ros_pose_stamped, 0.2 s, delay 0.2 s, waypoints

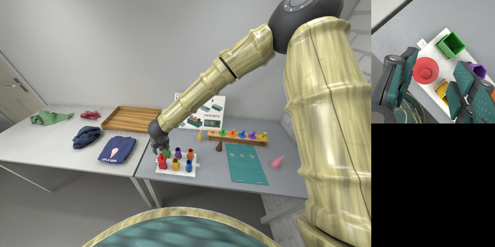R 540 209 1006, 29 18 -94, 54 -84 0, 49. Base. Camera 133 12 1569, 74 10 -66, 13 -99 0
pose: {position: {x: 0.5402, y: 0.2091, z: 1.0058}, orientation: {x: -0.945, y: -0.277, z: -0.169, w: 0.048}}
gripper: {position: 0.0495}
base: {forward: 0.0000, left: 0.0000, turn_left: 0.000}

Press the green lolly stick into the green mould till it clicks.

pose: {position: {x: 0.5784, y: 0.1526, z: 1.0632}, orientation: {x: -0.956, y: -0.233, z: -0.173, w: 0.041}}
base: {forward: 0.0006, left: 0.0000, turn_left: -0.001}
